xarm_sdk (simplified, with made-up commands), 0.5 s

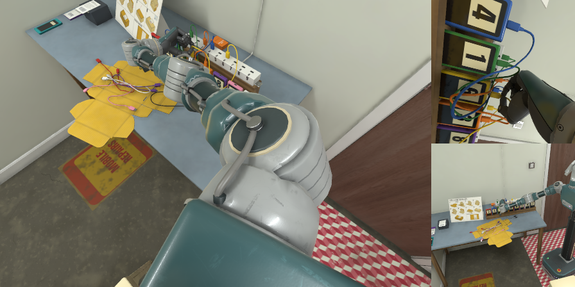R 466 -631 987, -87 -38 -33, 33 -92 19, 0, tips 16 38 106, 19 52 108, 7 45 63, -10 43 55, -22 42 51. Base. Head -63 62. Camera 82 -61 1494, 21 -42 -88, -89 -46 0
arm.set_servo_cartesian([465.6, -630.8, 986.9, 149.2, 67.7, -9.1])
arm.set_gripper_position(0)
arm.move_thumb(16.4, 38.5, 106.1)
arm.move_index(19.1, 51.6, 108.1)
arm.move_middle(6.8, 44.8, 62.9)
arm.move_ring(-10.1, 43.0, 55.5)
arm.move_little(-22.3, 41.6, 50.9)
base.move(0.0, 0.0, 0.0)
head.move(-62.9, 62.0)

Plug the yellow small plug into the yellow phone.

arm.set_servo_cartesian([465.0, -629.8, 980.4, 149.7, 68.0, -8.6])
arm.move_thumb(19.6, 55.1, 95.2)
arm.move_index(23.0, 35.6, 96.2)
arm.move_middle(6.8, 44.8, 63.0)
arm.move_ring(-10.3, 43.4, 56.0)
arm.move_little(-21.2, 41.3, 51.2)
base.move(0.1, 0.0, 0.0)
